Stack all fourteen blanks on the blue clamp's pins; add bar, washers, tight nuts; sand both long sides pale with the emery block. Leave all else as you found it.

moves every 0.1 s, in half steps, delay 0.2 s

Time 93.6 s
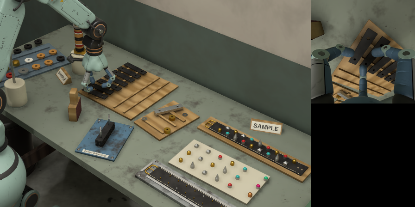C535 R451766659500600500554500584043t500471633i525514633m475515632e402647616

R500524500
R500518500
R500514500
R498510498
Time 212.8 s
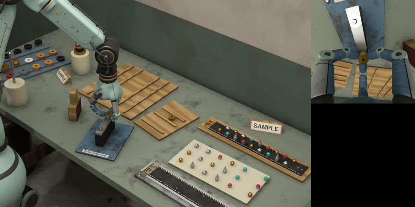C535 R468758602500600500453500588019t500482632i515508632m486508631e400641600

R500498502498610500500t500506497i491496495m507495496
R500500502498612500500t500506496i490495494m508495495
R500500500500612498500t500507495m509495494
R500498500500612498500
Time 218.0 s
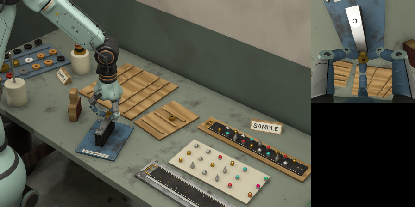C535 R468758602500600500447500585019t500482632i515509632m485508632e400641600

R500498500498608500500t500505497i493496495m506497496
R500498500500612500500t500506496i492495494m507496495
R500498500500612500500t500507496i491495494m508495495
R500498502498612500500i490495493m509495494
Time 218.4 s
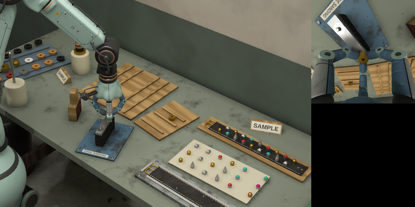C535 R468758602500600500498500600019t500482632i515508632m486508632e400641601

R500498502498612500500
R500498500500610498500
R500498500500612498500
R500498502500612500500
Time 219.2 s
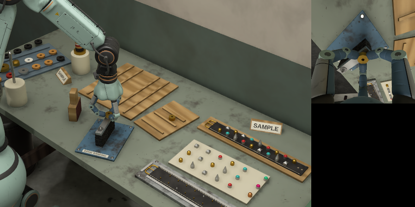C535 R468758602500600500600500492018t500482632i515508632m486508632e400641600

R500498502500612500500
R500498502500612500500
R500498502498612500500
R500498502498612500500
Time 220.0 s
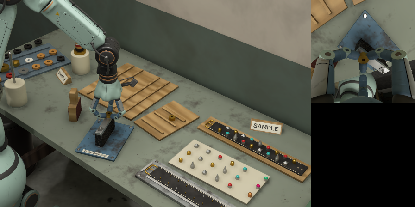C535 R468758602499600500470500405018t500483632i515509632m486509632e400641601

R500498500500612500500t500502499i497498499m502498499
R500498500500596500500t500499500i501500500m499500500
R500498500500518500500t500497500i503502500m497502500
R500498500500436500500t500496500m497502500
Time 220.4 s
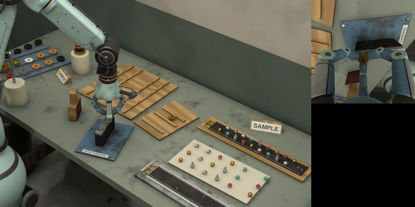C535 R468758602500600500410500457019t500482633i515509633m485509632e400641600

R500500500500396500500
R500500500500390500500
R500500500500390500500
R500500500502388500500i501500500m499500500
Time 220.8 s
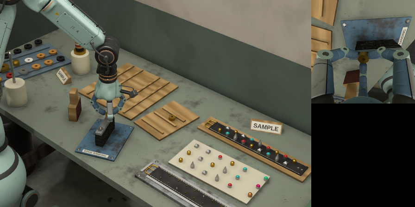C535 R468758602500600500430500429026t500479633i518510632m482510632e400641600

R500500500502388500500
R500500500500388500500
R500500500500388500500
R500500500500386502500
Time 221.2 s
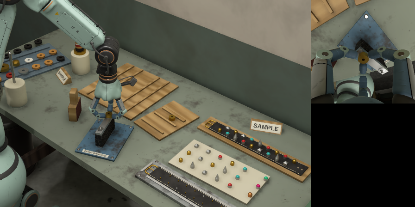C535 R468757602500600500505500400027t500478633i518511632m482511632e400641600

R500500500500386502500
R500500500502388500500
R500500500502388500500
R500500500500388500500
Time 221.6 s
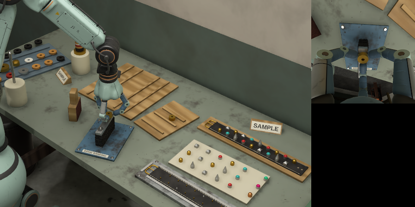C535 R468757602500600499578500437028t500478633i519511632m481511632e400641601

R500500500500386500500
R500500500502388502500
R500500500502388502500
R500500500500390500500
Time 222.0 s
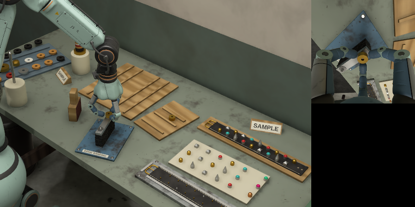C535 R468758602500600500599500516028t500478633i519511632m481511632e400641601

R500500500500388500500
R500500500500390500500
R500500500502390500500
R500500500502390500500t500505500i496498500m504498500
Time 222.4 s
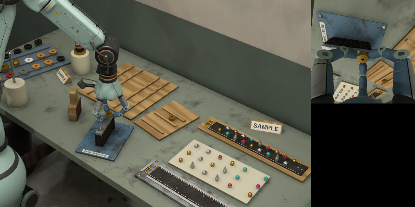C535 R468757602500600500553500585028t500478633i519511632m481511632e400641601

R500500500500388500500
R500500500500396500500t500505500i496498500m504498500
R500500500500434500500t500499500i500501500m504498500
R500500500500476500500t500502498i497498498m503498498
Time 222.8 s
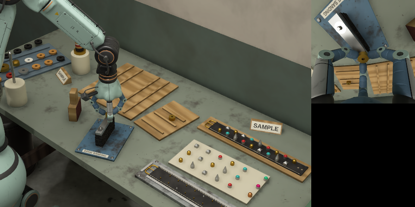C535 R468758602500600500474500597022t500481633i517510633m484509633e400641600

R500500500500496500500t500505496i493495495m507496495
Ri492495495
R500500500t500505497m508497495
R500500500500508500500t500505498
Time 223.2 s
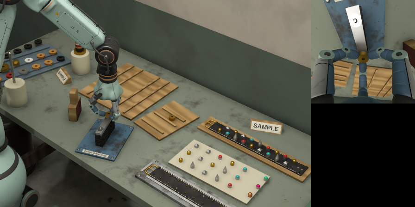C535 R468758602500600500447500585019t500482632i515509632m485507632e400641600

R500500500500546500500m507497496
R500500500500588500500
R498500500498608500500i492496495
R498500500498610500500t500506497i491495495m508496495
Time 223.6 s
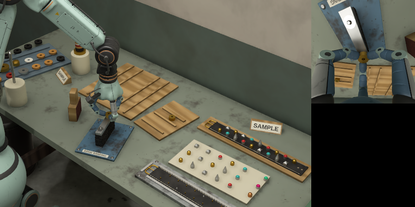C535 R468758602500600500468500595018t500483632i515509632m486508632e400641600

R498500500500612500500t500507496i490495494m510495494
R500500500500614500500
R500500502498612500500
R498500502498612500500
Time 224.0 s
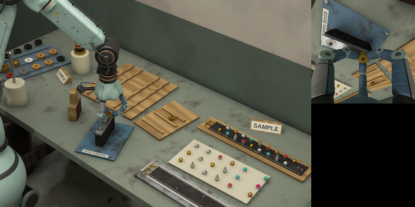C535 R468758602500600500548500588018t500483632i515509632m485507632e400641600

R498500502500608500500
R500500502500612500500
R500500502500610500500
R500500502498610498500
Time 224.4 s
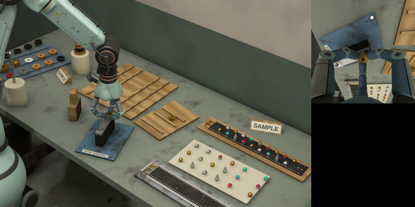C535 R468758602500600500597500523018t500483632i514509632m485507632e400641600

R500500502498612500500
R500498502500612500500
R500498502500612500500
R500500502498610500500
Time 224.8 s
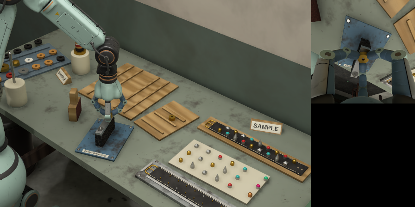C535 R468758602499600500583500444018t500483632i514509632m485507632e400641601

R502500502498612500500
R502498502500610498500
R502498502500610498500
R502500502498604500500
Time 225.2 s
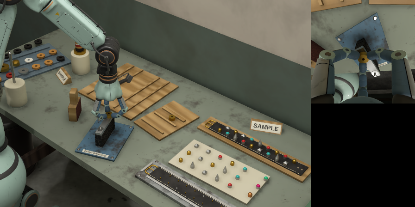C535 R468758602499600500515500401018t500483632i514509632m485508632e401642601

R502500502498566500500
hold
Ri489494493m510494493
hold
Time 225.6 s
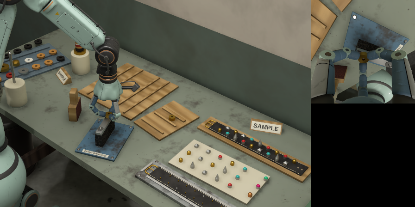C535 R468758602500600500456500410018t500483632i515509632m486508632e400641601

R502500500500508500500t500508495i487493491m512493491
R502500500500546500500t500513491i481490485m518489485
R502500500500588500500t500514491i480490484m519489484
R502500500500608500500t500514490m519487483
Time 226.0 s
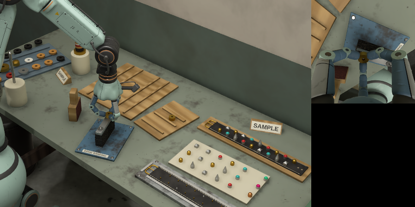C535 R468758602500600500450500413018t500483632i515509632m486509632e400641601

R500500500500606500500t500512492i479494486m516486485
R500500500500566500500t500513491i476496484m516482483
hold
Rt500514490i476498484m514477483
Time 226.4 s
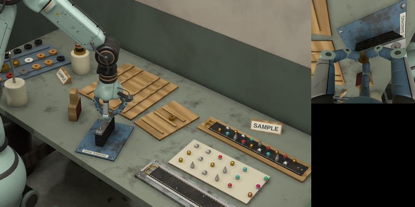C535 R468758602500600501405500468019t500484632i517504632m490515632e400641600

R500500502498502500500
Ri476498484m513476482
hold
R500500502500494498500t500511493i482495489m512482487
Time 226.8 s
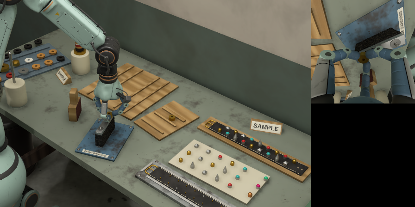C535 R468758602499600500404500472019t500483632i516505632m490515632e401641600

R500500502502458500500t500504498i494499497m504494497
R500500502502420500500t500499500i501499500m500501500
R500500502500402500500t500497500i504500500m498503500
R500500502500398500500t500495500i505500500m497504500
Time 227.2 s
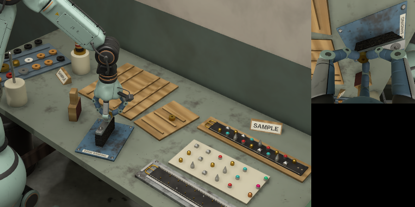C535 R468758602500600501412500452018t500483632i515508632m489513633e400641600

R500500500502396500500
R500500498502398500500i502500500
R500502500500396500500i500501500m497498500
R500504500500404500500i499502500m496496500
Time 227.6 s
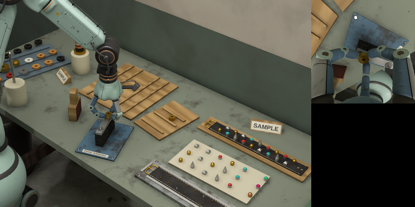C535 R468758602500600500478500402028t500478632i520508632m486517633e400641600

R500502500500440500500i499503500m496495500
R500500500500478500500
hold
Rt500505500i496498500m504496500
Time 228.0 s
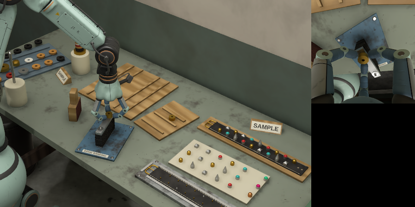C535 R468758602500600500524500403028t500478632i519510632m482513633e401642601

hold
Ri496498500
Rt500499500i496498500m500500499
Rt500501499i498499499m503498498
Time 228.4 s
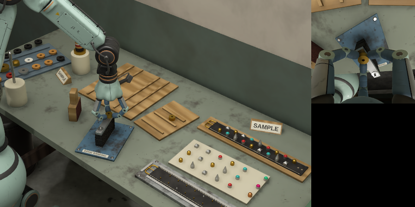C535 R468758602500600500524500403021t500482632i516509632m484510633e401642601

Rt500506497i492496495m509494494
Rt500508495i489494491m513492491
Ri489494492m512493492
R500500500500508500500
R500500500500544500500t500506496
R500500500500582500500i490495493
R500500500500600500500i489496493
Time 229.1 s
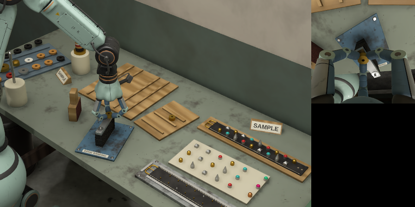C535 R468758602500600500518500402018t500483631i515507632m485509632e401642601

R500500500500604500500t500507496i486497492m511490491
R500500502498604500500t500508495i484498491m511486490
R500500502498606500500t500510494i483497490m510483489
R498500502500604500500i484498490m509481488
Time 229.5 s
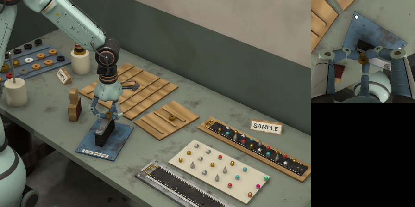C535 R468758602500600500456500410019t500483631i516505631m489514632e401642600

R497498505500598498500i484500490m508479488
R497498507498562500500i483503491m505477489
R497498507500524500500i483506492m503475489
Rt500510493i483508492m502474489
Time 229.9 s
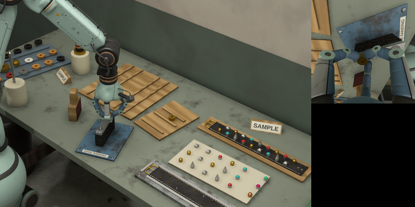C535 R468758601500600500404500471018t500483631i515499630m494518631e401642600

hold
R498496509498496500500t500508495i488505495m502480492
R498496509498472500500t500503499i496501499m502494498
R498494509500444500500t500499500i501500500m499501500
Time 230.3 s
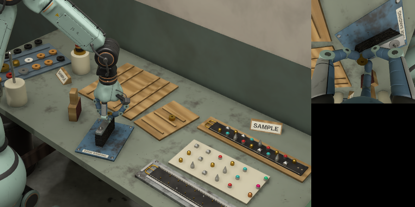C535 R468758601500600501403501476017t500483632i514499630m494517631e401641600

R500494508500432500500t500497500i503501500m497502500
R499494506500432500500t500495500i503502499m496503500
R500496502500458500500t500491500i508508499m488503500
R500500500500484500500t500494500i507511500m487498501
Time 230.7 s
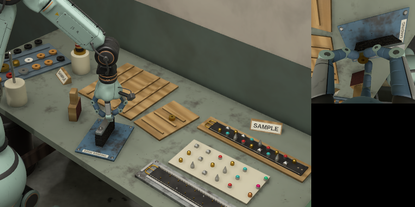C535 R468758602500600500420500440023t500481632i518500631m492519631e400641601

Rt500497500i504511501m490496501
Ri500506501m494494501
R500496500i499503501
R509474502500498500500i499501501
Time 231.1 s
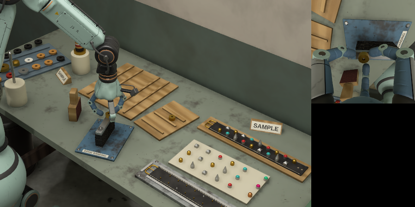C535 R468757602500600500428500430036t500474632i524510631m481518632e400641601

R520454506500492500500
R544466515500480500500m500499500
R568490525500470502500
R582502530500464502500
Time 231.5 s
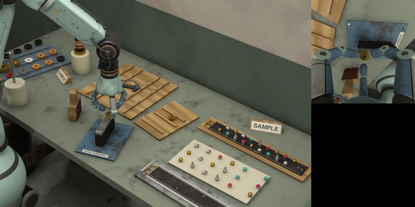C535 R471751603501600500432500427036t500474632i523513632m478514632e400641601

R579506529500464500500
R577510529502464498500
R577514527502464498500
R579518527502464500500
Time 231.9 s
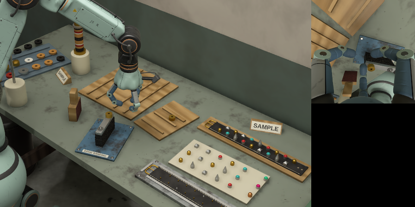C535 R486751609499600500450499413036t500474632i523513632m478513632e411646602

R575520527500466500500
R575524527500464498500
R571528526502464498500
R566534523502464500500
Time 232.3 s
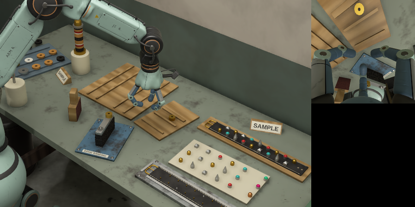C535 R505755616499600500479499402036t500474632i523513632m478513632e429659605

R562542522502464498500
R549546519502468498500
R533542514500474498500
R518526507500486498500
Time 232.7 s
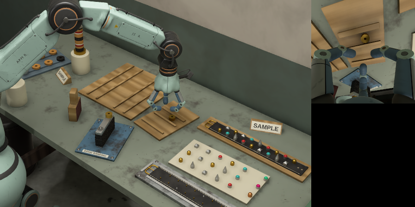C535 R518762620499600500503500400036t500474632i523513632m478513632e438668607

R507510503
hold
hold
R500508498
